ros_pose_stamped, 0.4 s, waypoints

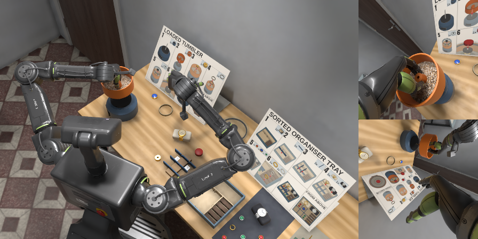R 497 -113 358, 82 -17 -55, -1 95 -31, 96, tips 15 -12 123, 21 106 124, 4 106 125, -13 107 122, -28 104 102. L 477 221 210, 6 1 -100, -87 -50 -5, 20, tips 14 -30 124, 23 -65 125, 6 -66 125, -10 -43 56, -22 -42 51. Base. Camera -410 -533 1522, 51 26 -82, 44 -90 -1
right_pose: {position: {x: 0.4971, y: -0.1126, z: 0.3582}, orientation: {x: -0.077, y: 0.878, z: -0.139, w: 0.452}}
right_gripper: {position: 0.0960}
right_thumb: {thumb_x: 0.0150, thumb_y: -0.0121, thumb_z: 0.1231}
right_index: {index_x: 0.0211, index_y: 0.1057, index_z: 0.1242}
right_middle: {middle_x: 0.0040, middle_y: 0.1064, middle_z: 0.1253}
right_ring: {ring_x: -0.0125, ring_y: 0.1067, ring_z: 0.1216}
right_little: {little_x: -0.0281, little_y: 0.1044, little_z: 0.1022}
left_pose: {position: {x: 0.4770, y: 0.2209, z: 0.2105}, orientation: {x: -0.865, y: 0.501, z: -0.022, w: 0.018}}
left_gripper: {position: 0.0199}
left_thumb: {thumb_x: 0.0144, thumb_y: -0.0304, thumb_z: 0.1236}
left_index: {index_x: 0.0232, index_y: -0.0646, index_z: 0.1248}
left_middle: {middle_x: 0.0059, middle_y: -0.0660, middle_z: 0.1248}
left_ring: {ring_x: -0.0100, ring_y: -0.0430, ring_z: 0.0559}
left_little: {little_x: -0.0217, little_y: -0.0416, little_z: 0.0509}
base: {forward: 0.0000, left: 0.0000, turn_left: 0.000}

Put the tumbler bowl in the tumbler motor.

right_pose: {position: {x: 0.4970, y: -0.1127, z: 0.3583}, orientation: {x: -0.077, y: 0.877, z: -0.139, w: 0.453}}
right_thumb: {thumb_x: 0.0149, thumb_y: -0.0120, thumb_z: 0.1231}
right_index: {index_x: 0.0211, index_y: 0.1056, index_z: 0.1243}
right_ring: {ring_x: -0.0126, ring_y: 0.1067, ring_z: 0.1216}
left_pose: {position: {x: 0.4771, y: 0.2216, z: 0.2016}, orientation: {x: -0.865, y: 0.501, z: -0.023, w: 0.018}}
left_gripper: {position: 0.0049}
left_thumb: {thumb_x: 0.0169, thumb_y: -0.0604, thumb_z: 0.1106}
left_index: {index_x: 0.0217, index_y: -0.0486, index_z: 0.1196}
left_middle: {middle_x: 0.0054, middle_y: -0.0494, middle_z: 0.1177}
left_ring: {ring_x: -0.0101, ring_y: -0.0433, ring_z: 0.0557}
left_little: {little_x: -0.0211, little_y: -0.0408, little_z: 0.0515}
base: {forward: 0.0000, left: 0.0001, turn_left: 0.001}
